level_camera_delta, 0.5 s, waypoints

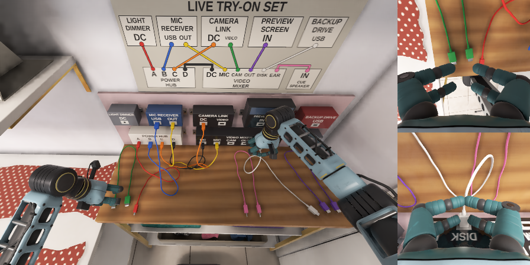R 257 602 414, 0 100 8, -100 0 1, 0, tips 19 -4 109, 19 7 109, -19 14 108, -19 -13 108. L -301 588 217, 16 97 17, 99 -16 -3, 24, tips 19 21 110, 19 -20 109, -19 -20 109, -19 20 109. Base. Head 0 49. Camera 670, 0 75 66, 100 0 0

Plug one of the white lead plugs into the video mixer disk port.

R500479487500500500525t500484500i500514500m500508502r500492502 L500500500500500500499t500501499i500500500m500500500r500500500 B500500500
